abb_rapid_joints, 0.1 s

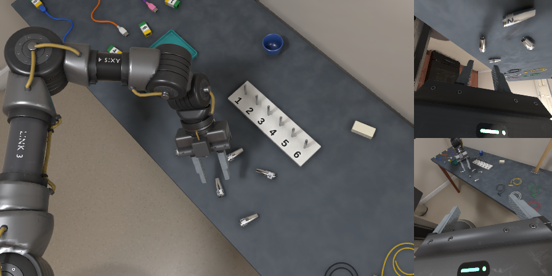R joints 82 34 -52 108 -65 20 -102, 497 -35 323, -4 86 -50, 100 8 5, 110. L joints 77 99 -93 104 -56 36 14, 336 516 77, 21 -62 -75, 98 12 17, 42. Torso joints 660. Camera 444 253 1038, -13 34 -93, 99 5 -12
T_ROB_R: MoveAbsJ [81.6,33.9,-51.7,108.2,-65.2,20.4,-101.7], vmax, fine, tool0;
T_ROB_R: g_MoveTo 110.0;
T_ROB_L: MoveAbsJ [77.2,98.8,-92.7,103.8,-56.2,35.6,14.1], vmax, fine, tool0;
T_ROB_L: g_MoveTo 42.1;
Set_torso [660.1];

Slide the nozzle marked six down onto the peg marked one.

T_ROB_L: MoveAbsJ [76.1,97.5,-95.6,101.4,-52.9,38.3,21.1], vmax, fine, tool0;
